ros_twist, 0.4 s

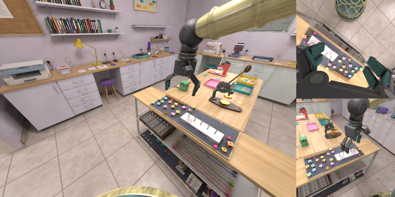R 572 86 339, 0 0 -100, 0 100 0, 112. Base. Head 26 35. Camera 130 39 580, 74 37 -57, 44 -90 0

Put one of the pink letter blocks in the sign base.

twist: {linear: {x: 0.002, y: -0.002, z: 0.000}, angular: {x: 0.00, y: 0.00, z: 0.00}}
gripper: {position: 0.112}
cmd_vel: {linear: {x: 0.024, y: 0.002}, angular: {z: 0.356}}
head: {pan: 0.00, tilt: 0.00}
